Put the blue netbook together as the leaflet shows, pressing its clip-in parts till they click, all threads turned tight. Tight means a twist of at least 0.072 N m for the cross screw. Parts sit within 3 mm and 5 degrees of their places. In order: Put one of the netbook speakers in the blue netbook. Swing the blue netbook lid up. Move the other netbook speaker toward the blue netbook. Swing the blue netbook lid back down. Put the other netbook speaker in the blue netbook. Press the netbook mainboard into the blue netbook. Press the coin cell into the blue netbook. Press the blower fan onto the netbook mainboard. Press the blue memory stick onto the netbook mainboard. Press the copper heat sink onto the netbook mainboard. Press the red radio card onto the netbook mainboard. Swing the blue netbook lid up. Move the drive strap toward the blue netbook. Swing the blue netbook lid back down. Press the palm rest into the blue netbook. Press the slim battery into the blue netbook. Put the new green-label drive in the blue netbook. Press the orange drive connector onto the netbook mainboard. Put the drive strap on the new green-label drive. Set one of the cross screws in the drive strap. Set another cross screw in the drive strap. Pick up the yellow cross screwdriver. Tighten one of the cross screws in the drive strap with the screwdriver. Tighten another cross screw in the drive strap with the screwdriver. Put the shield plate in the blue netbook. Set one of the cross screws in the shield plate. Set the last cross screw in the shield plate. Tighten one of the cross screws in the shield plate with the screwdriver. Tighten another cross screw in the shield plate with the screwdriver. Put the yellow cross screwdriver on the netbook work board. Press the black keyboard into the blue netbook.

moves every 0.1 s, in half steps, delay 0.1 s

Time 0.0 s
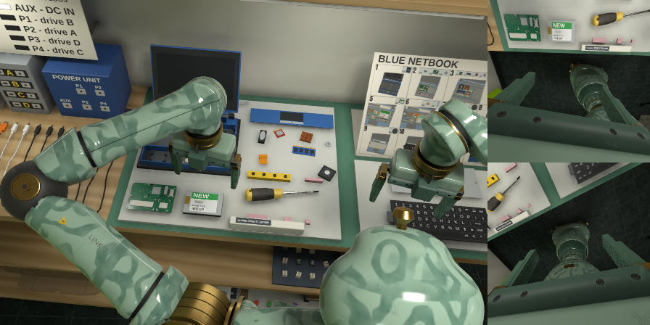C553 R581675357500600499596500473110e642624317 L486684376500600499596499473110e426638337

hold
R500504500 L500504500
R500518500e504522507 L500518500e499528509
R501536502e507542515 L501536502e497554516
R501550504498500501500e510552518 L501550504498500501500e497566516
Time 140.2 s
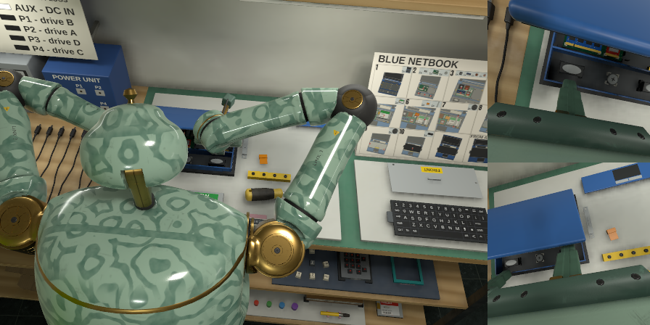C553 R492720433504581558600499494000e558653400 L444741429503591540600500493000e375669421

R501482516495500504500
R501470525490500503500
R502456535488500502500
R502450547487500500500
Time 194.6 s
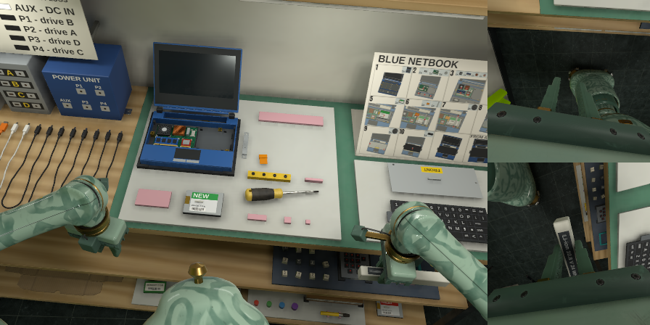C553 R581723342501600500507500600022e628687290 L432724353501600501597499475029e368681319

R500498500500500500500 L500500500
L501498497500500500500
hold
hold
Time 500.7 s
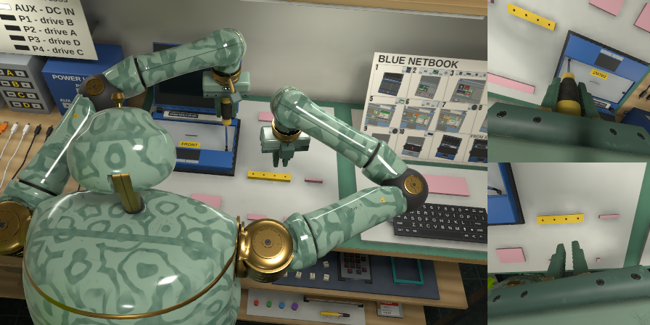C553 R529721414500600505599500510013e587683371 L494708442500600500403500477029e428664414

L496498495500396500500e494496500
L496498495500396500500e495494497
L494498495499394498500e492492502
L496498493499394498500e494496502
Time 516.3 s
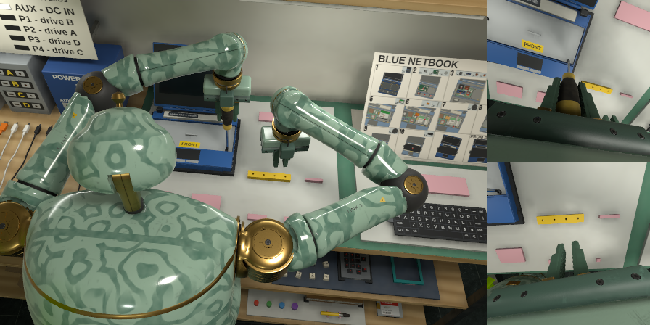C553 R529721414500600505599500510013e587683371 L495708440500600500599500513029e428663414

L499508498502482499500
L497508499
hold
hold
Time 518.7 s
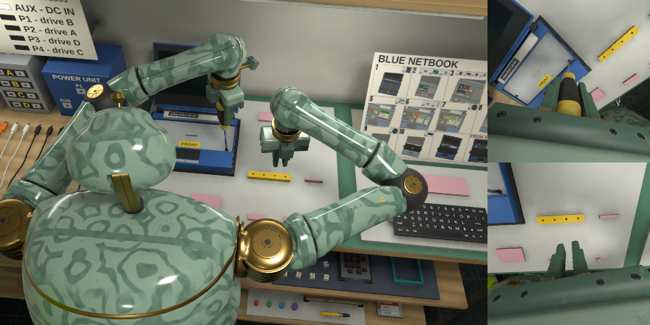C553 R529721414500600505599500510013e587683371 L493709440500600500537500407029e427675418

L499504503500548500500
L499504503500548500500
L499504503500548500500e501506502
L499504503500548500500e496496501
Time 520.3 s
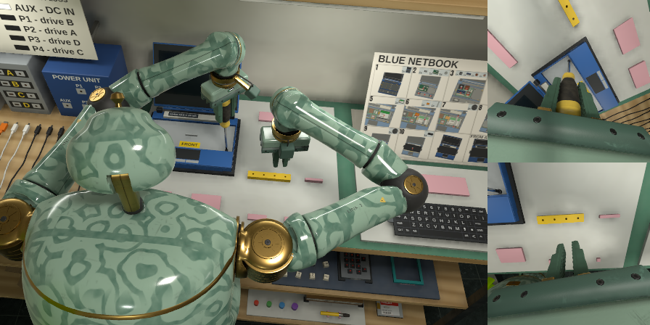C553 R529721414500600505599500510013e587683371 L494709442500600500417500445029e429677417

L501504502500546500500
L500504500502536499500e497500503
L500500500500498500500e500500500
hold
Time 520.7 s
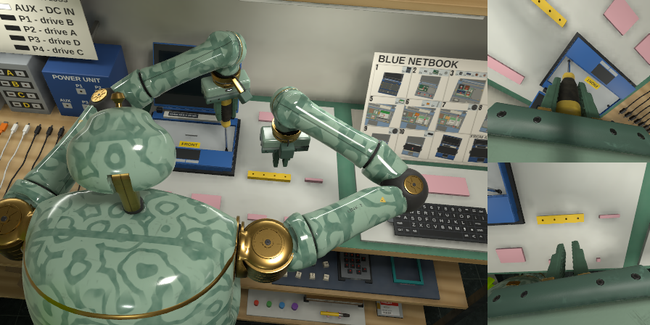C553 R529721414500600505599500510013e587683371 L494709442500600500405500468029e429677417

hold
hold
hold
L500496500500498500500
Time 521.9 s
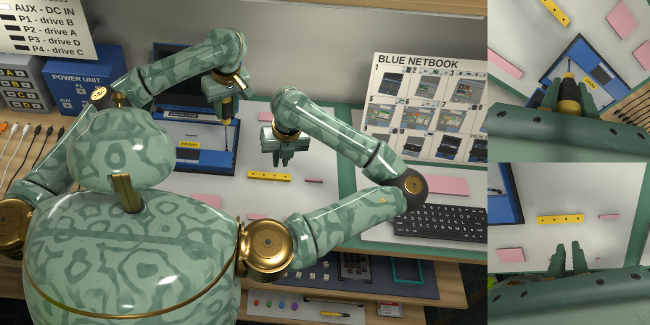C553 R529721414500600505599500510013e587683371 L494707442500600500409500459029e430675417

R496492501503492503537 L501494496501502496500
R491484505507484508500 L506488492501506489500
R484472509513470515500 L515484481502518474500
R479460513519456519500 L527480464506528460500
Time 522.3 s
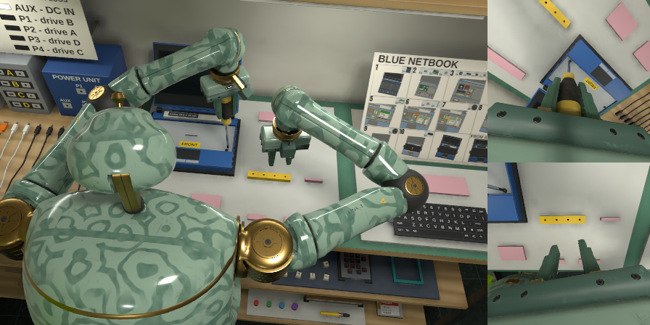C553 R528720415497600507599502516049e587683371 L494706441504600500408503460029e428676418

R475454514522450523500 L534476454510534451500
R473450515524446524500 L536474447510538445500
R475450514524446524500 L531474446509538443500e479600507
R473448513525446526500 L531472451509536447500e494598495
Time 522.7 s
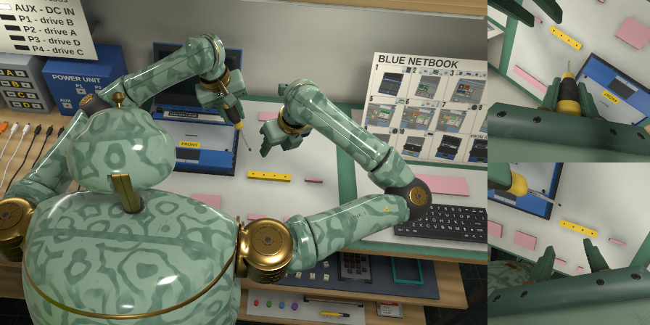C553 R523709418474595518583513554050e589686367 L502700431542591501410542488029e419695423

R473448513523446526500 L523478459508526460500e503574491
R474450512522446524500 L516486472505516475500e505546490
R474448510524446524500 L507494487502508487500
R473448508525446526500 L501498496
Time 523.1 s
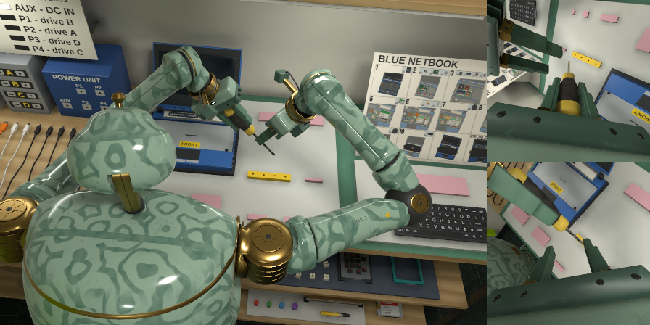C553 R517698421450585517552514584050e589688367 L506696424564577496423564504029e420706421

R475450508522448524500
R477452507522450523500
R482464503518462517500
R488478502512476511500
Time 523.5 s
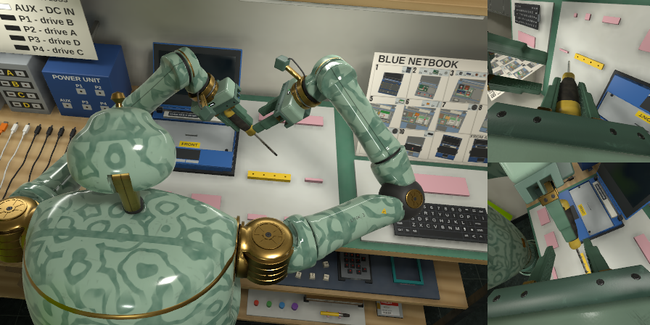C553 R513689423432573509520506598050e587690372 L506696424565576496424565505029e419706421

R494488500
L499498498
hold
R499500498500500500500
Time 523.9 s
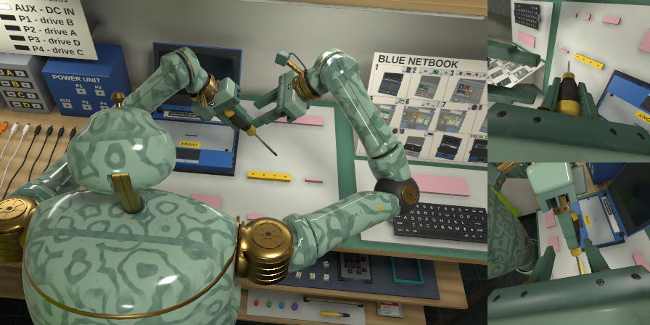C553 R511686423428569505509502600050e586691374 L506696424564576496424565505029e419706421

hold
R495504504
R490510507
R480518508498498501500
R473526508
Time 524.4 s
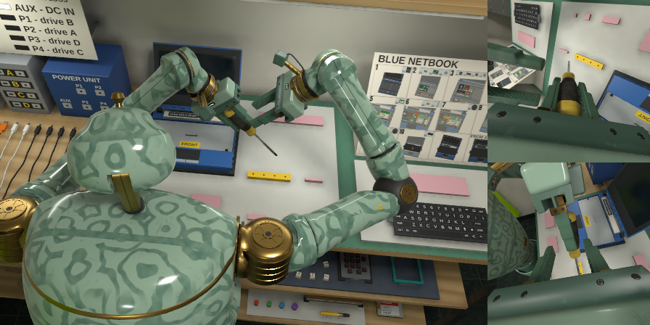C553 R510688424428569505509502600050e586691375 L506696424564576496424565505029e419706421

R471530507
R471528503
R477520501
R485512500
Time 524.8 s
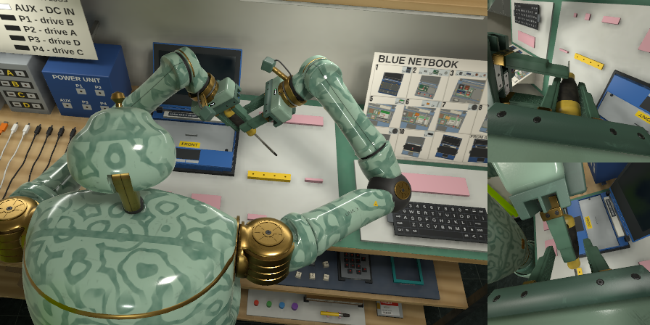C553 R503694426428569504508503600050e584695378 L506696424564576496424565505029e419706421

hold
R497500499
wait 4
R497498497
hold
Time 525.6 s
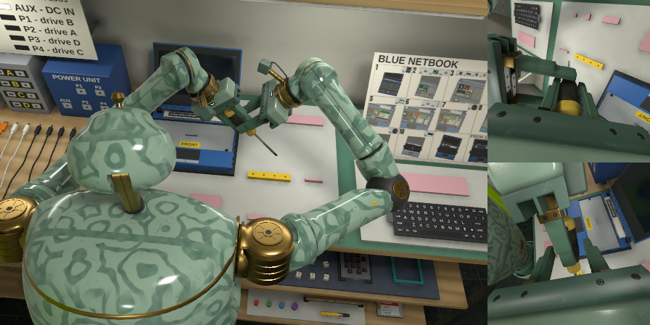C553 R502695426428569504508503600050e584695379 L506696424564576496424565505029e419706421

hold
hold
R500500500500500500460
R500500500500500500460
R499498498500500500460
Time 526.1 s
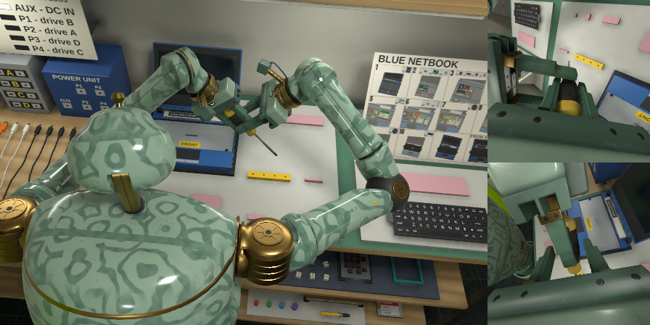C553 R502695426428569504508503600033e584695379 L506696423564576495424565505029e419706421

hold
hold
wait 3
L501498502500500500523
hold
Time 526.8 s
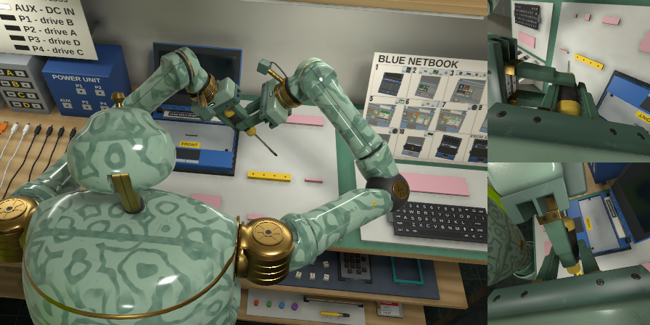C553 R502695426428569504508503600033e584695379 L506696424564576495424565505031e419706421

hold
hold
L495496497
L489488497
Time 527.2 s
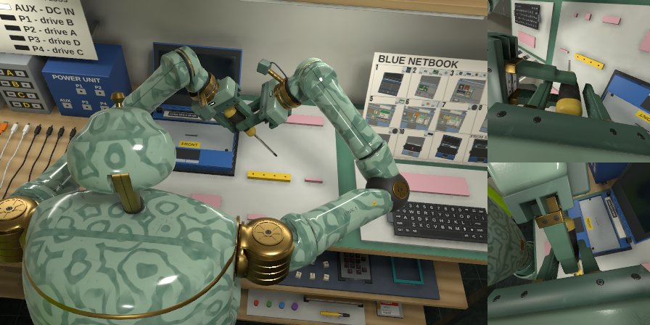C553 R502695425428569504508503600033e584695379 L506696424564576495424565505052e420706421

L479474500
L465458502
R503508495501498496500 L454450502500498500500
R509522489502496487500 L450452501498494501500
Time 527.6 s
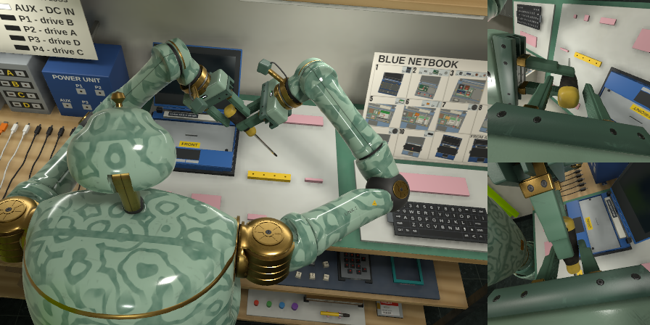C553 R502695425429570504508503600033e584695379 L499689424565576496424565504052e414700423

R519546475502494472500 L442466503492482500500
R532574461503490455500 L434490504485464500500
R541594451502486445500 L426510504482448502500e421496508
R546602446502482439500 L420522504478440503500
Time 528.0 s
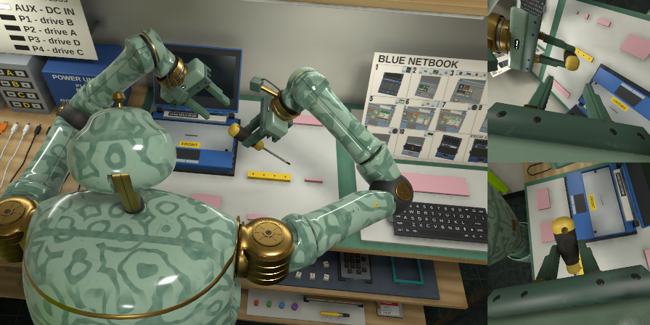C553 R508710418451587501501499600033e585694376 L486686425564577505425564480052e400696426

R549604447503482436500 L417530503473436502500
R547600450503484436500 L417532503473434502500
R539590458503488449500 L417532503474434504500
R528578470501490464500 L415532503474432504500e413472483
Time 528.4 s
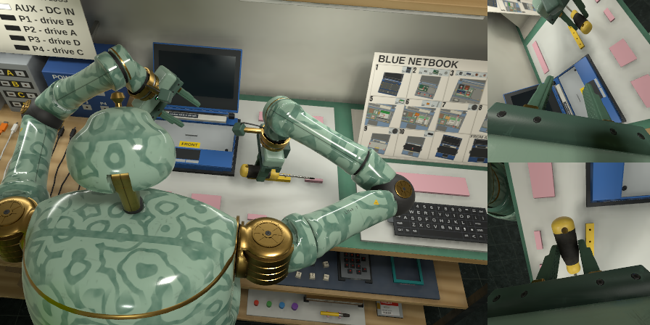C553 R518731408491600500489499599033e585695376 L468692426557580520445555437052e380692424

R516566483500494479500 L415532501475434501500e419470477
R506556492 L415532501476434503500e423470474
R501544497 L413532502474434504500
R499528498 L414532500474434504500
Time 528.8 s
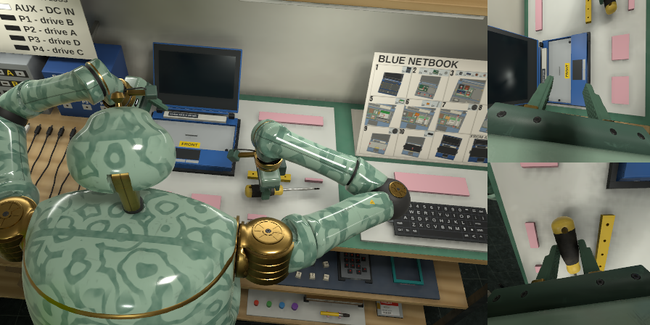C553 R520744406500600500486500599033e585700375 L450699427543585530483540410052e363686419

R499514498 L413534498474432504500
R500504500 L413534498473432502500
L413532498475434501500
L413532498476434503500
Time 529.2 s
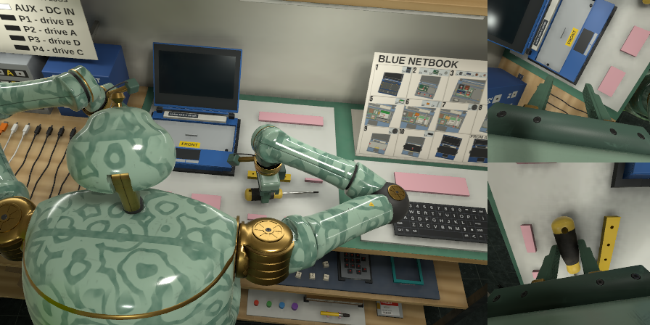C553 R520746406500600500486500599033e585702375 L434706427528591531524525406052e352681412

L413532496474434504500
L415532495474434504500
L417530495476434503500
L414532493476432503500
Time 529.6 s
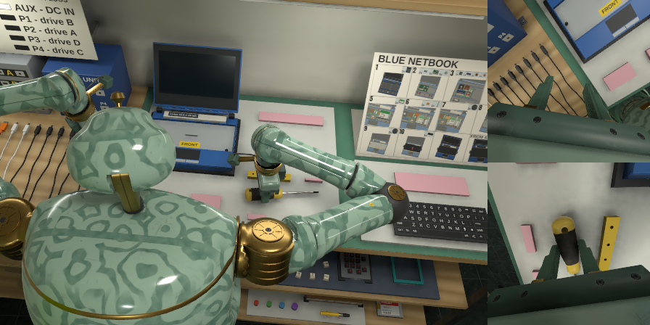C553 R520746406500600500486500599033e585702375 L414713426511597522570508429052e338678400

L416530493476434503500
L420530493476436503500
L436524495480448502500
L455516495486464502500
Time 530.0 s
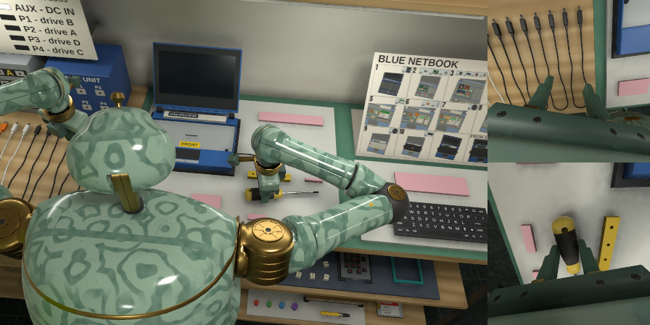C553 R520746406500600500486500599033e585702375 L399719425503599510593501463052e332678393

L474508498492480502500
L489504499
L497500499
L499498498500500500500
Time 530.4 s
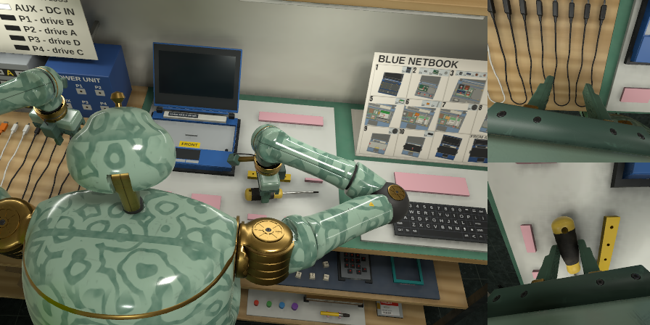C553 R520746406500600500486500599033e585702375 L394721425501600505597500475052e330679389

hold
R499500498
R499504498
R500508500
R500500500
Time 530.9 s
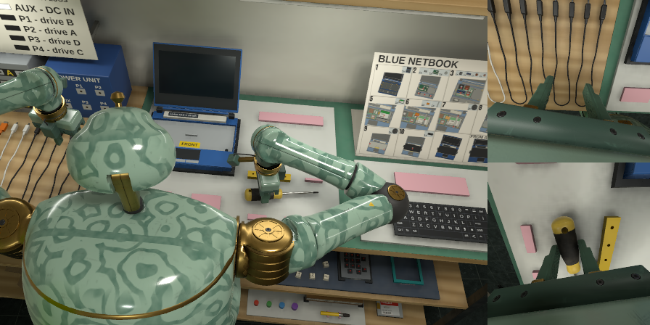C553 R520746406500600500486500599033e585702375 L394721425501600505597500475052e330679389

hold
hold
hold
hold
hold
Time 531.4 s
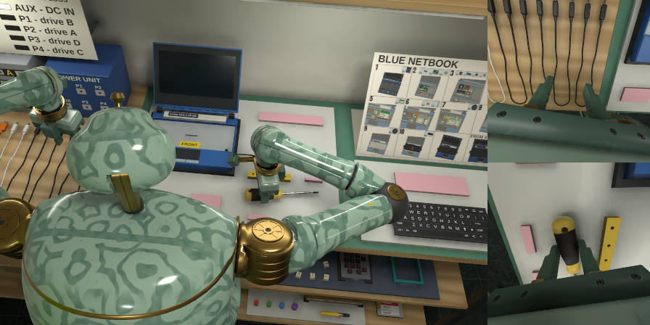C553 R520746406500600500486500599033e585702375 L394721425501600505597500475052e330679389

R500498500500500500513
hold
hold
R501500497
hold
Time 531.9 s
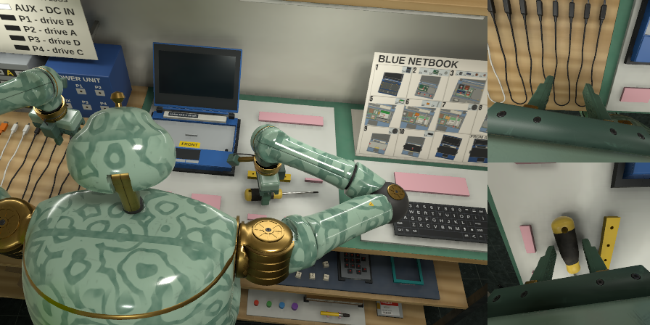C553 R520746406500600500486500599046e585702375 L394721425501600505597500475052e330679389

R499498498
hold
R500490500
R500482500
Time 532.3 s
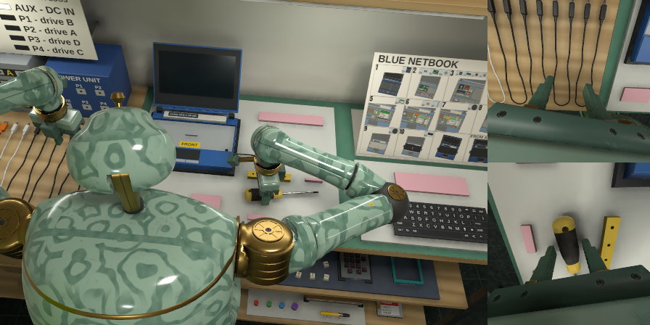C553 R520746406500600500486500599046e585702375 L394721425501600505597500475052e330679389

R501468497
R501454497
R520452496500502500500
R545460490500504500500
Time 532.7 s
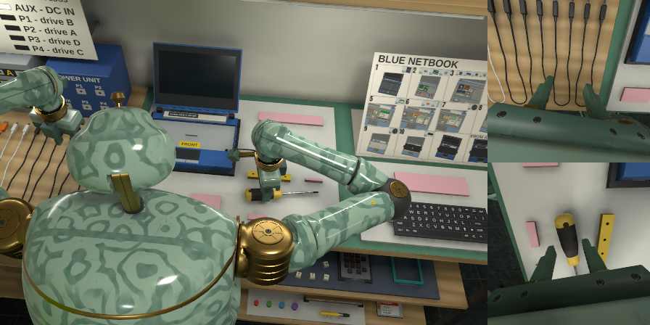C553 R520740406500600500486500599046e585698376 L394721425501600505597500475052e330679389

R577474484500506500500
R602488479500508500500
R618496476499508498500
R624498476499508498500
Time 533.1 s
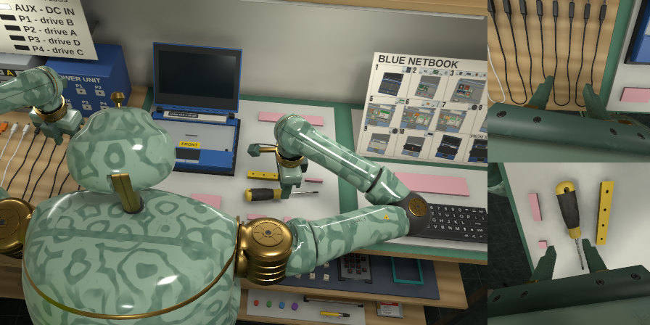C553 R535734403499600500490500600046e592693360 L394721425501600505597500475052e330679389

R624500476499510498500
R624500476501510497500
R624500474501510497500
R624498474500510500500
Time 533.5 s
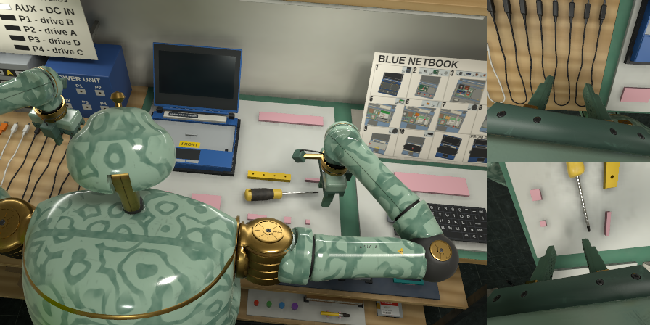C553 R561734398500600500497500600046e594686334 L394721425501600505597500475052e330679389

R624498476500510500500e489492445
R624500476499510498500
R609506479499508498500
R588516481499506498500
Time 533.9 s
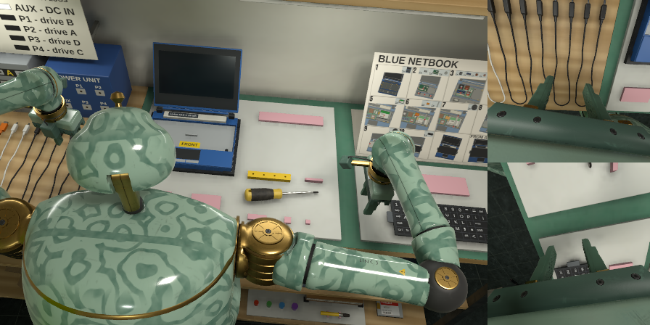C553 R587733393499600500504500600046e592683321 L394721425501600505597500475052e330679389

R557522489501504497500
R528524496
R508516500499502498500
hold
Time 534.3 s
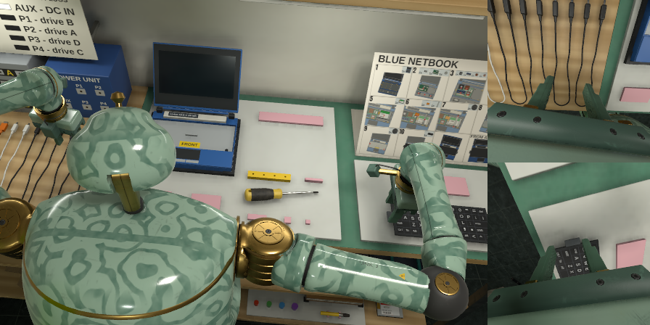C553 R601738390500600500507500600046e591683318 L394721425501600505597500475052e330679389

hold
hold
hold
R498500501
hold
